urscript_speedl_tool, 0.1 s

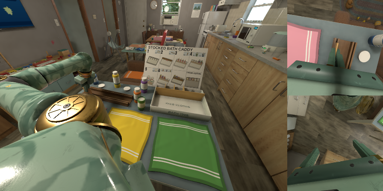R 398 194 -199, 0 100 0, -47 0 88, 110. L -369 377 546, -29 95 11, 33 -1 94, 3. Base. Head 62 38. Camera 432, 0 61 79, 100 0 0

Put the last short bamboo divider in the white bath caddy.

speedl(in_tool([0.000, 0.000, 0.000, 0.00, 0.00, 0.00]), a=5) # right
rq_move(0) # right
speedl(in_tool([0.031, 0.006, -0.125, -0.01, -0.05, 0.13]), a=5) # left
rq_move(255) # left
set_base([0.000, 0.000, 0.00])
set_head([0.00, 0.00])
